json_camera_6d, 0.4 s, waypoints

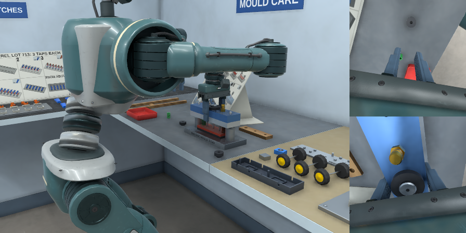R 141 0 1180, 1 97 26, -85 15 -51, 58. L 12 -119 1358, 1 96 27, -84 15 -51, 28. Base. Camera 1178, -2 -96 -27
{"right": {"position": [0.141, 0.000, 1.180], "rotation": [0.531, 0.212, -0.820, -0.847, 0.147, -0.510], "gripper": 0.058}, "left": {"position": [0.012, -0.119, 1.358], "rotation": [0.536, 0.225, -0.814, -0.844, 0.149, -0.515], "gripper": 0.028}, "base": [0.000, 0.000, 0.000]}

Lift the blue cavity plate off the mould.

{"right": {"position": [0.141, -0.065, 1.160], "rotation": [0.533, 0.213, -0.819, -0.846, 0.154, -0.511], "gripper": 0.048}, "left": {"position": [0.011, -0.119, 1.357], "rotation": [0.536, 0.225, -0.814, -0.844, 0.151, -0.514], "gripper": 0.028}, "base": [0.000, 0.000, 0.000]}
